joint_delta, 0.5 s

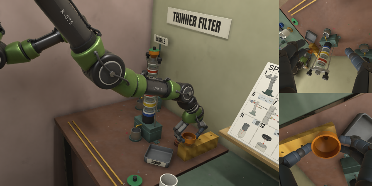R joints 1 27 45 -16 -34 -156, 672 -247 90, 0 0 -100, -97 25 0, 51, tips 0 -34 132, 12 34 134, -12 34 134. L joints -18 -11 126 -22 -91 -95, 445 100 288, 23 -40 -89, 47 84 -26, 90, tips 0 54 146, 12 -53 147, -12 -53 147. Torso joints 827. Base. Camera -16 -846 695, 52 74 -42, 83 -55 5

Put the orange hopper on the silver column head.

R497470618524414470485t500506498i500494498m500494498 L500500500500500500499t500499500i500500500m500500500 B500500500
